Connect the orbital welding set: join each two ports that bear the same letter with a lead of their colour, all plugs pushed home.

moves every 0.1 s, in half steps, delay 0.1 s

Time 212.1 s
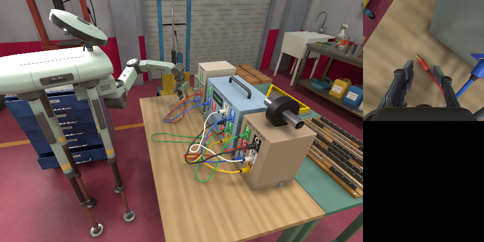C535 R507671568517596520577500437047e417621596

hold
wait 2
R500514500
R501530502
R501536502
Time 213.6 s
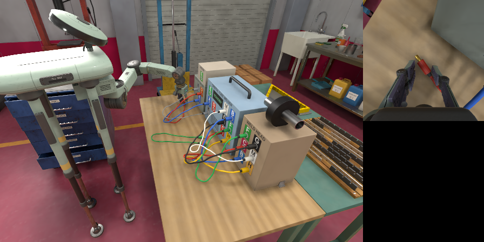C535 R507677568516597520577501437032e417624597

hold
hold
hold
hold
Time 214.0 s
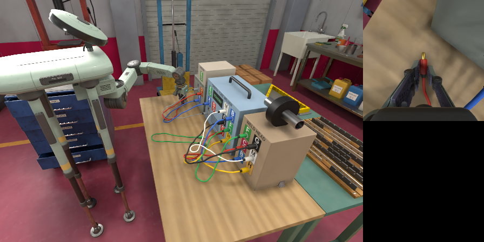C535 R507677568516597520577501437017e417624597

hold
hold
hold
R499480498
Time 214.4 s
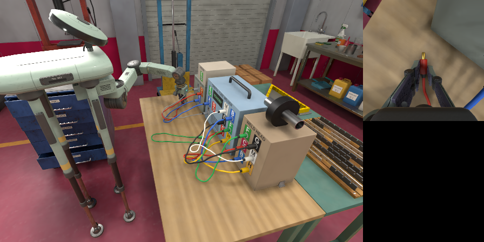C535 R507677568516597520577501437016e417624597

R498454499499504498500
R492426500500508500500e489476497
R486408502500514500500
R484398500500516500500
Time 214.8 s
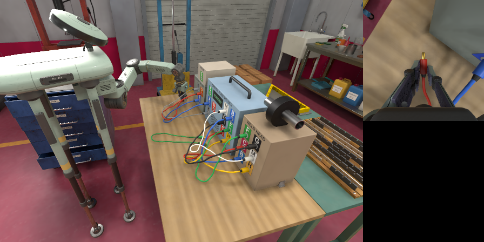C535 R506666568517597519575500434016e415619596

R484396500500516500500
R486400495501518502500
R488404487501518502500
R495414466500520500500
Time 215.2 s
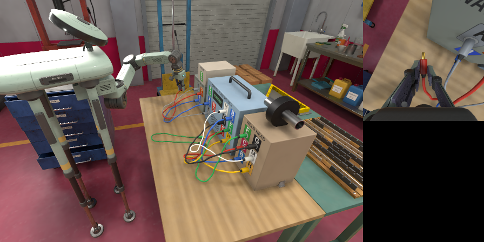C535 R503645568519597517566500425016e413610594

R504430445498520501500
R512456430501520502500
R518480421500518500500
R521494418500516500500
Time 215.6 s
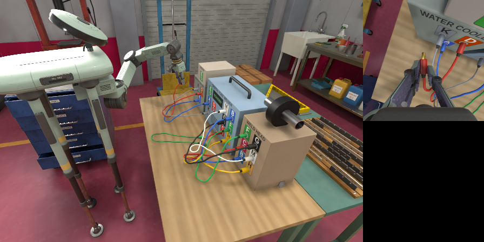C535 R504633556521597515555501416016e420605590

R523500417498514501500
R525504417498512501500
R523506417498512501500
R521506418498514501500
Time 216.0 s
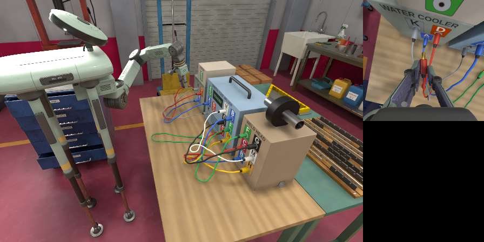C535 R509633539523597512546501411016e431601585

R522504420500514500500
R527504416499512498500
R531506415498512499500
R540508409498512501500e586518456
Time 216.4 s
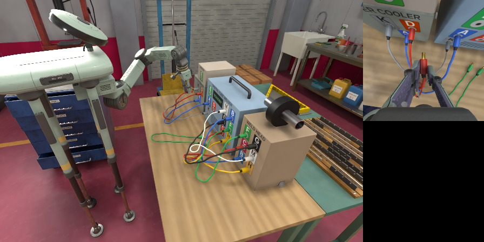C535 R514634521524597510538501407016e443599578

R550510408498510501500e593524446
R557516404500510500500
R558522408499510498500
R551536420499508498500
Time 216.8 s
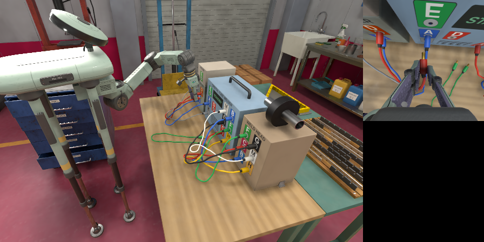C535 R525637502523597508530501405016e460602565

R547550436498508499500
R540542464
R534524489
R523510500
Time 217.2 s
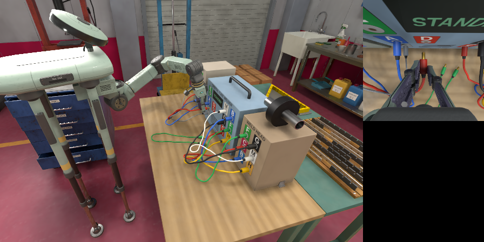C535 R534645491524597507526500403016e468605558

R508504500499500498500
R500500500
hold
hold
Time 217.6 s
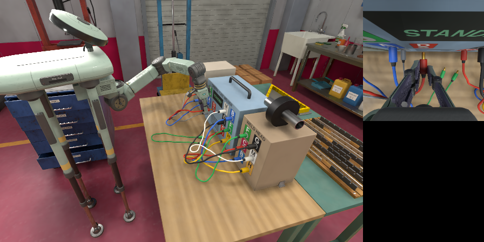C535 R536646491525597507525500403016e468606558

hold
R511500501
R522502505500502500500
R527502507
R527500507
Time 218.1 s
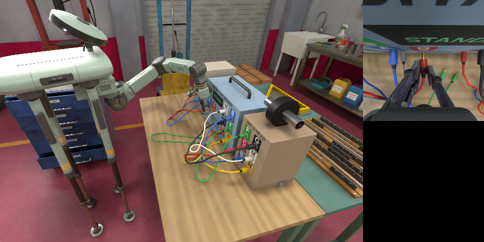C535 R539646492525597507524500403016e470606557

R529502509501498496500
R531504508500498494500
R532504510500500494500
R537504513502500491500
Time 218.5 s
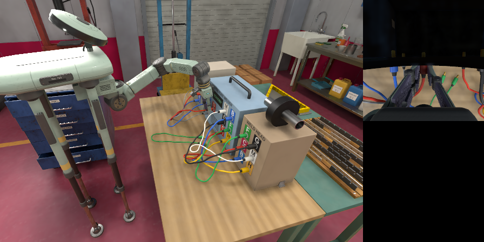C535 R542646493525597507525500403016e471607556

R530504511
hold
R518502506498498494500
R507502502499498498500
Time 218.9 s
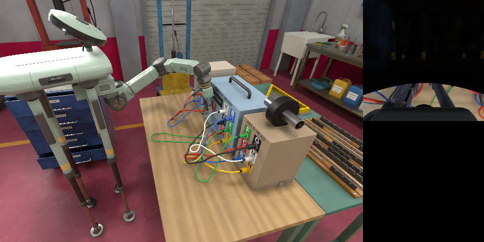C535 R543646493524597507524501403016e471607556

R504502501499500498500
hold
R506502500499500498500
hold
hold
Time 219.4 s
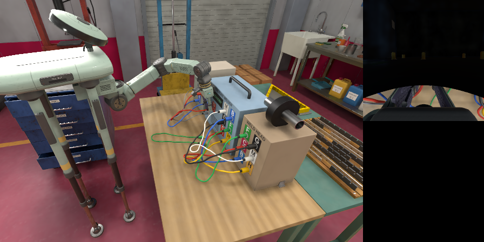C535 R543646493524597507525500403016e471607556

R506502500499500498511
hold
R502502501
hold
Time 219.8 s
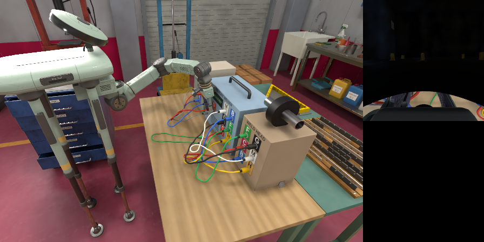C535 R543646493525597506525500403027e471607556

R499492502500500500505
R494474502
R484458488500502500500
R475454467500508500500
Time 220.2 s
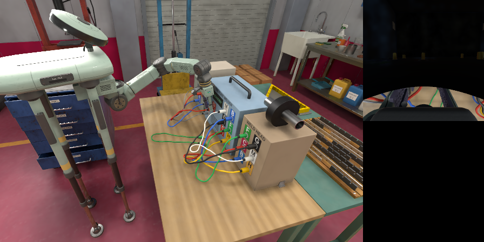C535 R542641492525597506524500403032e470604555

R465476445500514500500
R459506430500520500500
R460540428500520500500
R467566438500522500500
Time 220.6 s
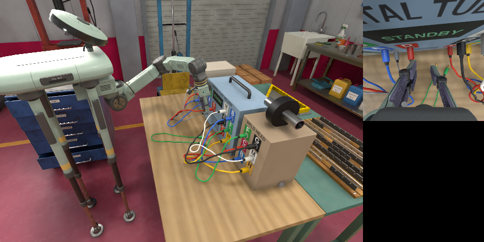C535 R534641479525597503512500401032e472604552

R474584451500520500500
R477590461500520500500
R480588464498518501500
R485580473498514501500
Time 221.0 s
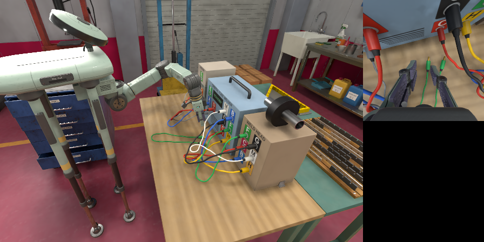C535 R529659470526597500498500400032e476611552

R491568482500508500500
R495550491500504500500
R497530497
R500514500
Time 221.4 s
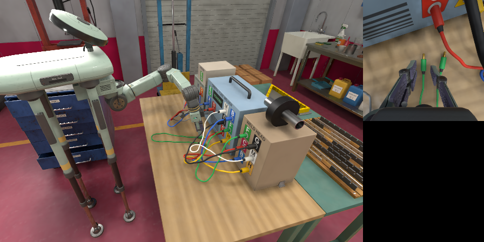C535 R528670467526597499494500400032e477616552

hold
hold
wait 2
R498514501
R498528501
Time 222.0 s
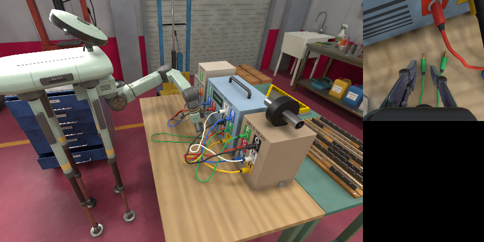C535 R528672467526597498494500400032e478617552

R498534501500502500500
R500526500
R500516500
hold
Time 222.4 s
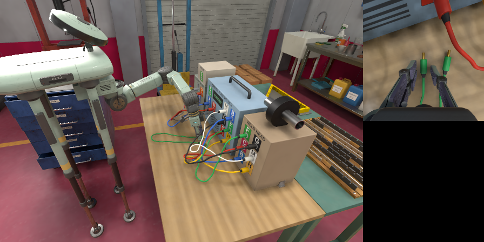C535 R528677468526597498493500400032e478619552

hold
R498502501500500500467
hold
hold
hold
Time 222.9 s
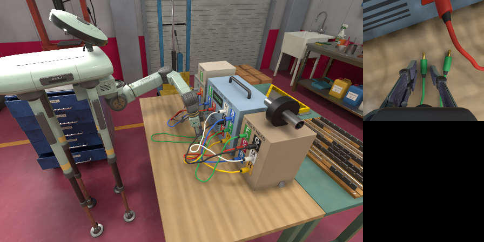C535 R528677468526597499493500400026e478619553

R499502498
hold
hold
hold
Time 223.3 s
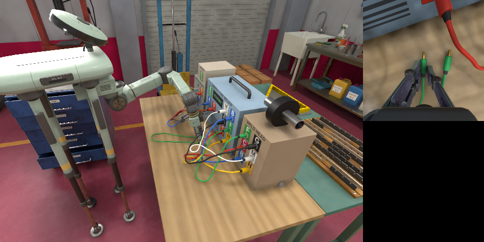C535 R528677468526597498493500400015e478619552

hold
hold
hold
hold
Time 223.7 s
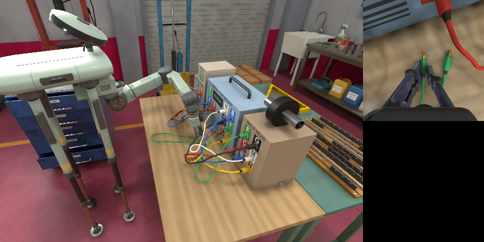C535 R528677468526597498493500400014e478619552

R499480502
R495454505500498500500
R490426515500496500500
R483412523500494500500e479464514
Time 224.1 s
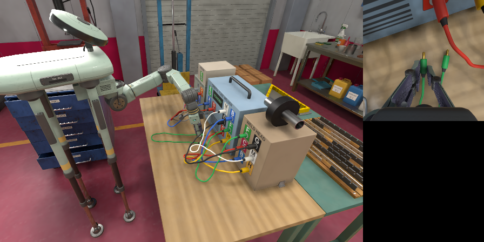C535 R526669469526597498494500400014e476615553

R479404530501492502500
R477404529501492502500
R473404532500492500500
R471408537499492498500
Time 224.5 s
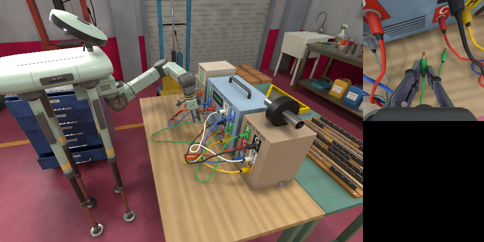C535 R521649475526597500500500400014e470607557

R464412545501490496500
R460418550501488496500
R457424555503486495500
R456430561502486493500
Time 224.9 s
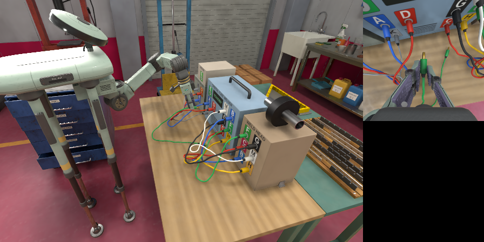C535 R513632485529596502508500400014e460599563

R458438567500488494500
R461448572501488496500
R466458575501490498500
R471466578502492499500
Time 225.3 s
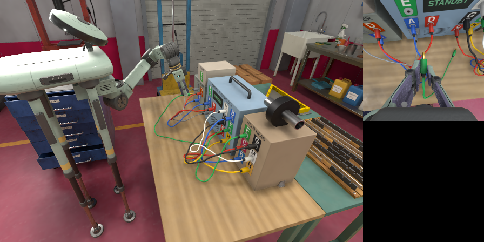C535 R505620499533594505516500401014e449596572

R475476583502494499500
R479484584500494500500
R483488583500496500500
R483490583501496502500
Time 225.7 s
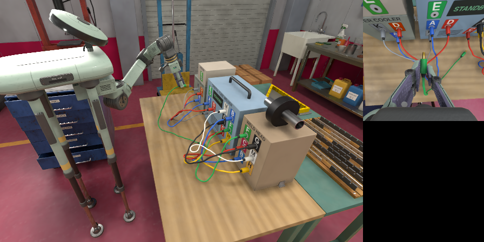C535 R500616517534594506520499402014e438601581

R483490583502496501500e436508534
R483490583502496499500e429502529
R480488582500496500500e428502525
R482490581500496500500e427498520
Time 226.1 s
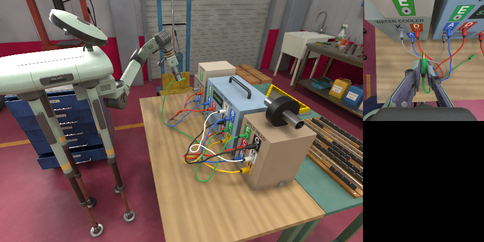C535 R496614534533594507522499402014e425603588

R483490583e432502518
R486490580502496501500e450510515
R506498569501496502500e482516511
R532508549499496504500e511508501
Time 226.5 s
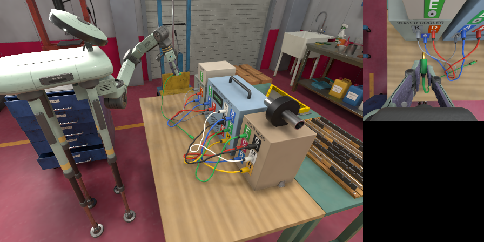C535 R494612550533594508524500403014e414604591

R565518512498498509500
R587524479500500508500
R596528464500500508500
R589526468499500504500
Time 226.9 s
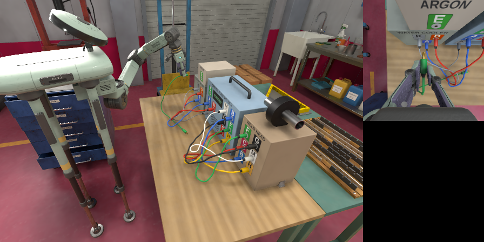C535 R510617549526596507525500403014e427603587

R573520478499500502500
R551512490
R526504497
hold
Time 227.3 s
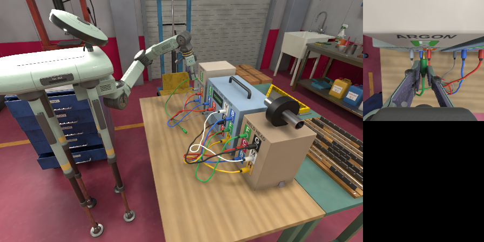C535 R521620547525597507525500403014e437602583

R502500499500500500500
hold
hold
hold
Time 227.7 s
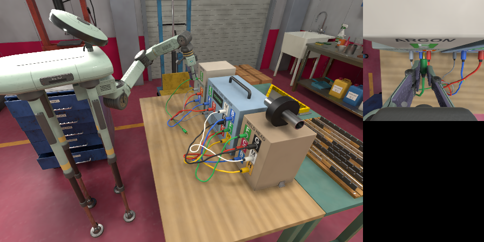C535 R521620547525597507525500403014e437603583

R509500502500498500500
R520500505
R526500505500498500500
R526500503499498498500
R526500505501498496500
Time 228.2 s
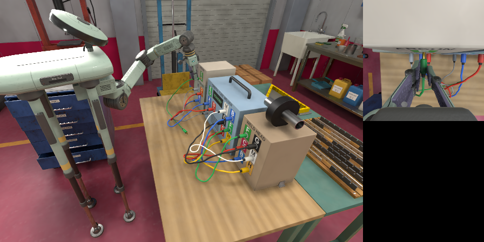C535 R525620548524597507527500404014e440602581

R529500507502500493500
R531500508502500491500
R536502509
R536502509501500489500
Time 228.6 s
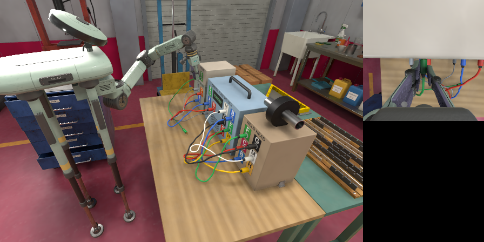C535 R528620548524597507527500404014e442602580

R524502506
R513502503500500494500
R502500501499498498500
R500500500
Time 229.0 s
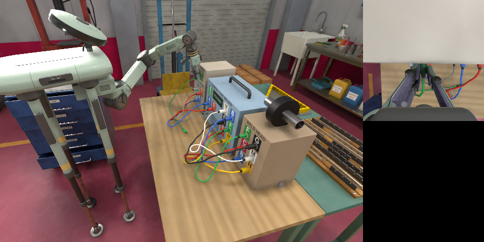C535 R528620549525597507526500404014e442602580

hold
R502500499500500500500
hold
hold
R500500500500500500511
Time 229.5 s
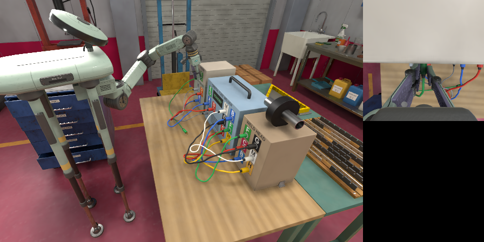C535 R528620549525597507527500404014e442602580

hold
hold
hold
R500498500500500500514
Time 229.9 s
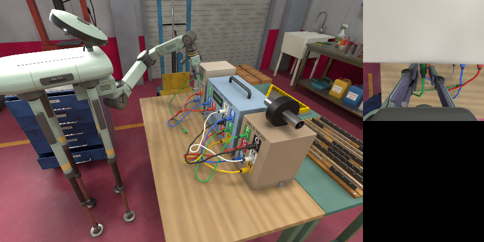C535 R528620549525597507527500404025e441602580

R493480496
R484462486500502500500
R468464457500508500500
R456480427500514500500
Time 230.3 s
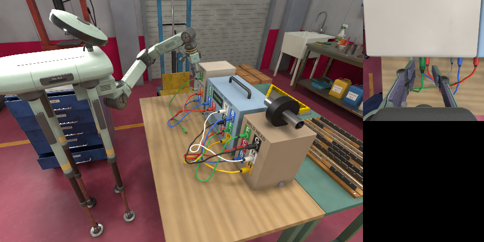C535 R525614545525597506524500403039e441599579

R452496405500520500500
R454508396500524500500
R461524394498528501500
R467536393498532501500
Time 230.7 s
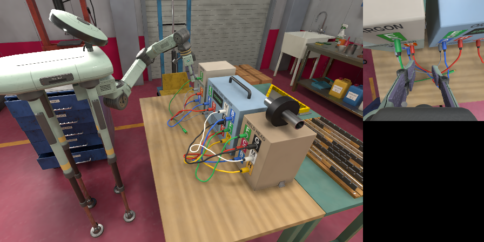C535 R516616524526596503508500400039e442598578

R476544395498536501500
R482548395500540500500
R485550396499540502500
R484552394499540502500
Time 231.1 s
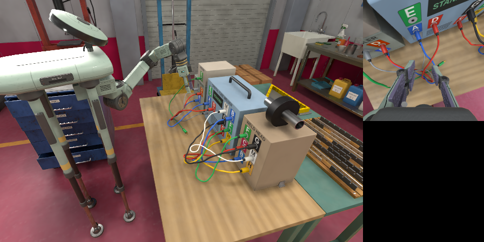C535 R511625503526597496481500402039e450602575

R484556401498538501500
R482564410500536500500
R484578432500532500500
R485592452498528501500
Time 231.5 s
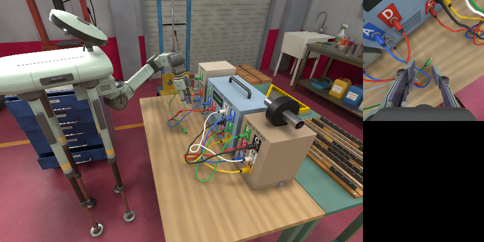C535 R508639484523597490457501410039e460608569

R489602476498524501500
R490602492498518501500
R491596505498512501500
R490588511500510500500
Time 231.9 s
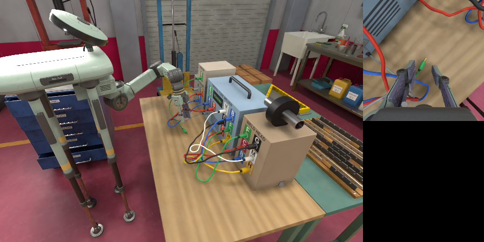C535 R506660481521597486445500416039e462619573

R493570514
R495548514
R498524507
R499508502
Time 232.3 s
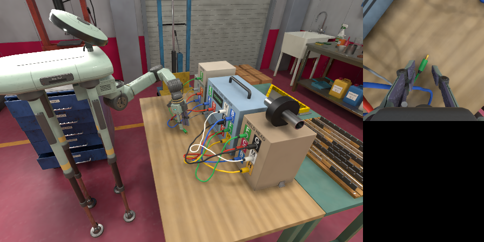C535 R505671484521597486443500418039e461625576

hold
hold
hold
R500514500
R500528500498502501500
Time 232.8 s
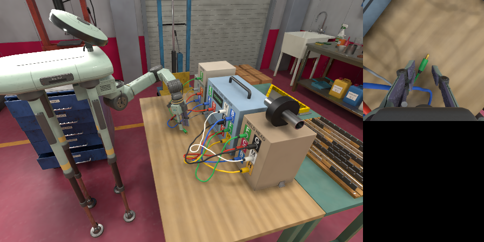C535 R505672484521597486443500418039e461626576

R500534500
R500528500499502498500
R498516501
R498506501
